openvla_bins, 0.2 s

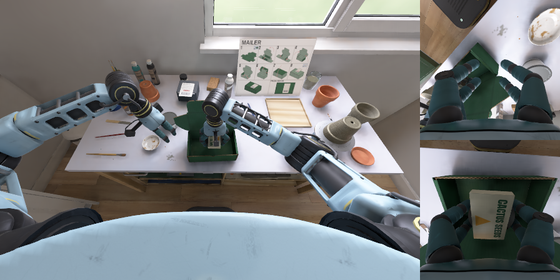R 18 1 614, 0 51 86, -100 5 -2, 58, tips 19 -35 131, 19 40 131, -19 42 131, -19 -37 131. L -170 -25 544, 24 48 85, -74 -48 48, 35, tips 18 25 131, 19 -26 131, -19 -25 131, -19 26 131. Base. Head 1 60. Camera 1394, 0 -50 -86

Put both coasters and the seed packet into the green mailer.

126 128 128 128 128 128 101 128 128 128 128 128 128 128 128 128 128 128 128 128 128 128 128 129 129 78 128 128 128 128 128 128 128 128 128 128 128 128 128 128 128 128 128
